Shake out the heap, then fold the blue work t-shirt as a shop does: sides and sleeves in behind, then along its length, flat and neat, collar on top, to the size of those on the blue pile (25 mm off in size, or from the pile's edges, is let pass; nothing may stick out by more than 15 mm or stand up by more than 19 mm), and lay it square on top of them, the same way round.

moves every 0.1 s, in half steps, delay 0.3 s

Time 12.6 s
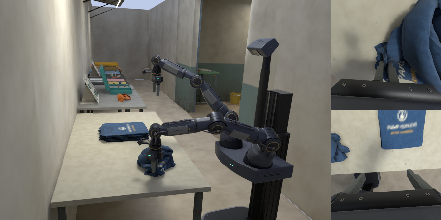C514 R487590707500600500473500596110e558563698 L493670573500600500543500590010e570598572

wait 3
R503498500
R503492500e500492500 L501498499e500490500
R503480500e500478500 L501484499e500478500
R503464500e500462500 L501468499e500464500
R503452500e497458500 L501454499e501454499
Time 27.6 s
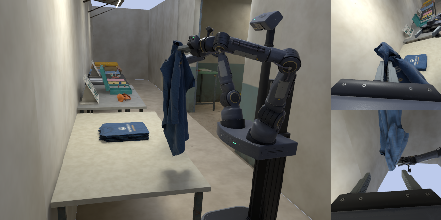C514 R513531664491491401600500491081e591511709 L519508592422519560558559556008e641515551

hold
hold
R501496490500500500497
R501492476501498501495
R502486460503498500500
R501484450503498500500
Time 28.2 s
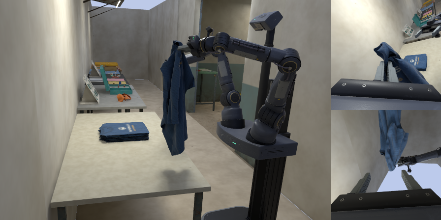C514 R513531664491491401600500491081e591511709 L519508592422519560558559556008e641515551

R501480442506498500496e504496487
R499478435506496500493
R501476431506496500500
R501478434506496500497
R501478439506498500500
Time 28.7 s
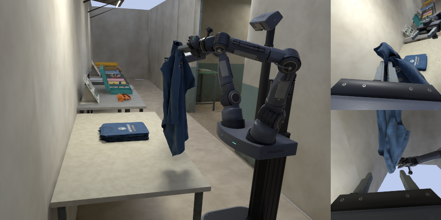C514 R513527652493494400600500493069e592511707 L519508592422519560558559556008e641515551

R501480445506498500500
R501484459
R502488469
R503494486500500500500
hold
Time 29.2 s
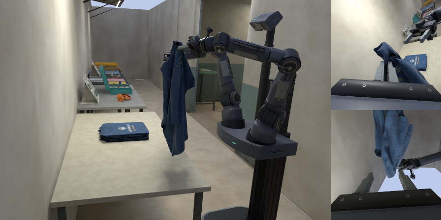C514 R512521636497499400600500497066e592510704 L519508592422519560558559556008e641515551

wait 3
R501500501
hold
R501502501
R501502501
hold
hold
R501498493500498500497
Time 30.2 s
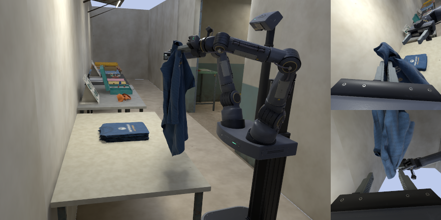C514 R512520633497499400600500497066e591510704 L519508592422519560558559556008e641515551

R500498483500496500494
R500498472500494500500
R500498463500494500489
R498498456500492500500
R497498452500492500497
R498498451500494500500
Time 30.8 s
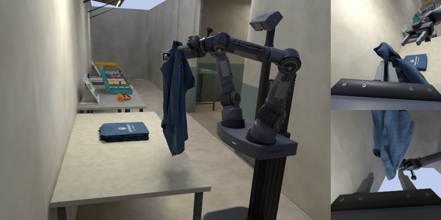C514 R512520630499500400600500499060e589510702 L519508592422519560558559556008e641515551

R501498450500494500500
R504498450
R504500450
R505500455
R505500460
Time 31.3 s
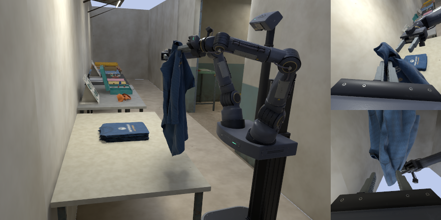C514 R511520618505500400600500505052e583511696 L519508592422519560558559556008e641515551

R504500470
R504500479
R503500489
hold
R501500501
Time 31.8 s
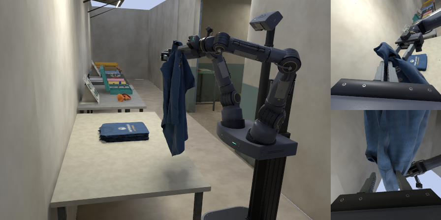C514 R511520607506500400600500506052e581512692 L519508592422519560558559556008e641515551

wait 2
R503500500500500500460
R503500500500500500460
R503500500500500500460
R503500503499500501460
R503500503499500501490
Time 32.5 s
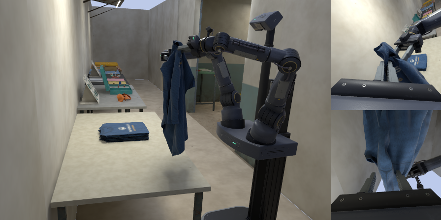C514 R511520605506500400600500506052e581512691 L519508592422519560558559556008e641515551

R501500501500500500493
R503500500501500501495
hold
R503500500500500500500
R501500501
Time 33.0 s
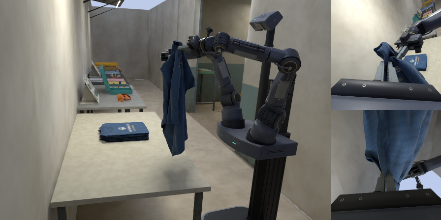C514 R512520605506499400600500506009e581512692 L519508592422519560558559556008e641515551

hold
hold
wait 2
R507494504504500501500 L506502503
R510490507509498503500 L510506504497500497500
R516482513513498504500 L514510505496500496500
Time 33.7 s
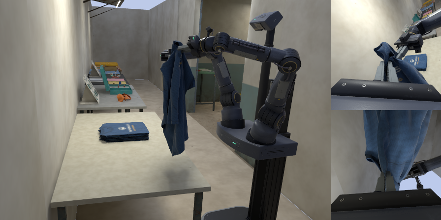C514 R511520605506500400600500506002e581512692 L519508592422519560558559556008e641515551

R517480517516496504500 L518512507494500494500
R521474518517496505500 L520516508494500492500
R523474520521494507500 L523518508493500490500
R524470521523494505500 L524520510491500492500
R524470521523494505500 L524518510491500492500
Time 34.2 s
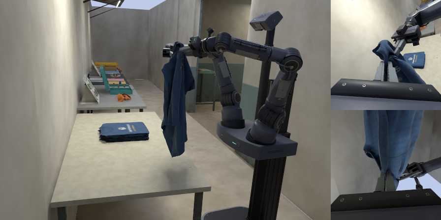C514 R514516608508510401600502508002e583511693 L522510593423523559560559555008e643514552

R524472521521496507500 L524516510491500492500
R523470522523494508500 L524518510491500489500
R523470522521494507500 L524518510490502490500
R521472521523494505500 L523518508491502492500
R520474520520496505500 L521518507493500493500
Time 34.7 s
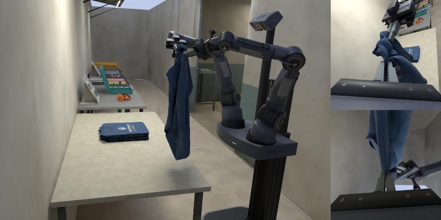C514 R520509613511529405599505513002e585510693 L527515595425533557564558551008e647512555

R520476517517496505500 L521516507494500492500
R517480517513496504500 L517512505496500493500
R511486511510496504500 L511510503496500496500
R506490508 L507508501
L506506500497500497500
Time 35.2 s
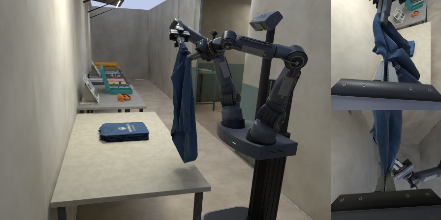C514 R525502617513547413598507519002e584511689 L532519598428542555569556547008e651511558

hold
L501502499
hold
hold
L503500500500500500500
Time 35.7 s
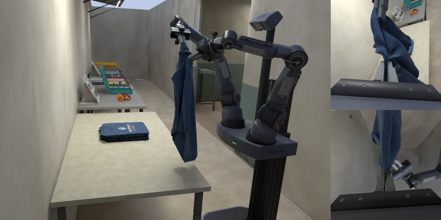C514 R526501618514551415598508520002e582511687 L533520598429544554569555546008e652511559

hold
hold
hold
L501502499499500499540
L501502499499500499540
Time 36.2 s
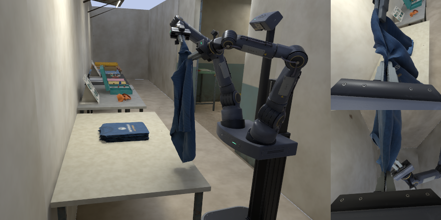C514 R526501618514551415598508520002e582511687 L533520598429544555569555546008e651511559

L501502499500500500540
L503502500500500500540
L503500500500500500540
L501500501497500500527
L501500501
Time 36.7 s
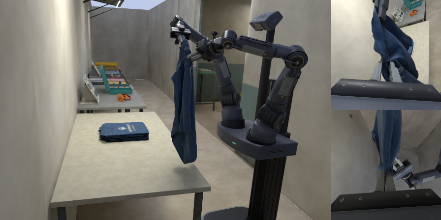C514 R526501619513550415598508520002e582511688 L533520598429544555569555546026e651511559

L503500503500500500500
R503500500500500500500
hold
hold
hold
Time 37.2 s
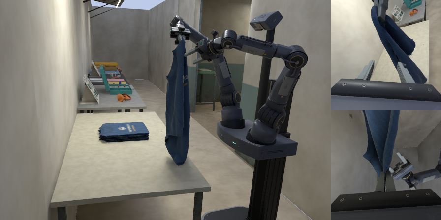C514 R525501619514550414598508520002e582511688 L533520598429544554570555546060e651511559

L514500489
L528498474500500500507
L546496458
L557492450500500500513
L569488441
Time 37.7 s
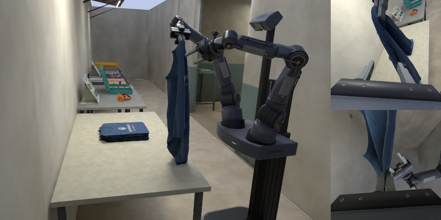C514 R525501619514550415598508520002e582511688 L535520597429544554569555546060e652511559

L574488438499500499506
L576492434
L571502435500500500500
R501500501 L560522438
L550544440
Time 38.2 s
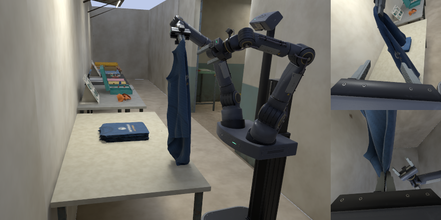C514 R526501619514550414598508520002e582511688 L551517582428544554569555546079e665509572

L539566443
L532580444
L526584450
L522582457501500499500
L514574472511500497500
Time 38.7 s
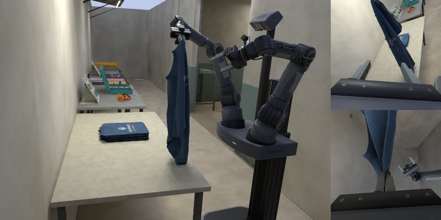C514 R526501619514550415598508520002e582511688 L564527567428544554569556546079e670508579

L507568482524500495500
L501564490534500494500
L497560494535500495500
L496560496535500495500
L496558496535502495500
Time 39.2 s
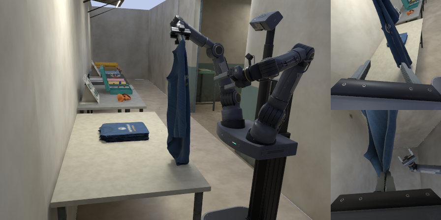C514 R526501619513550414598508520002e582511688 L568546558429539559570549552079e667508576

L496556499535502495500
L494558497535500495500
L494558497535500495500
L496556496534500494500
L496552496532500495500
